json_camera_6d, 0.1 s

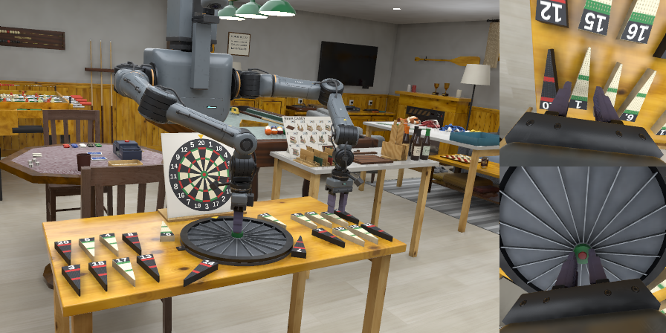R -40 199 1488, -7 97 23, 4 -22 97, 23. L 333 164 1744, -7 97 23, -88 5 -48, 43. Base. Camera 586, 7 -97 -23
{"right": {"position": [-0.040, 0.199, 1.488], "rotation": [-0.997, -0.075, 0.023, 0.040, -0.225, 0.974], "gripper": 0.023}, "left": {"position": [0.333, 0.164, 1.744], "rotation": [0.478, 0.238, -0.846, -0.875, 0.047, -0.481], "gripper": 0.043}, "base": [0.000, 0.000, 0.000]}

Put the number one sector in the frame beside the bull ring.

{"right": {"position": [-0.040, 0.202, 1.489], "rotation": [-0.997, -0.076, 0.023, 0.040, -0.225, 0.974], "gripper": 0.023}, "left": {"position": [0.334, 0.169, 1.746], "rotation": [0.474, 0.234, -0.849, -0.877, 0.046, -0.477], "gripper": 0.043}, "base": [0.000, 0.000, 0.000]}
